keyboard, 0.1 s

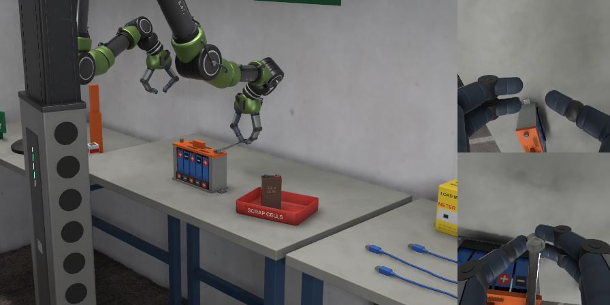R 56 572 2172, -5 99 -10, 88 0 -48, 8, tips 0 -13 144, 12 10 145, -12 13 145. L -242 457 2376, 0 100 0, 91 0 41, 22, tips 0 20 130, 12 -19 131, -12 -19 131. Base. Camera 708, 0 27 96, 100 0 0

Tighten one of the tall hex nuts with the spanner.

R> d9 s11 e5 x8
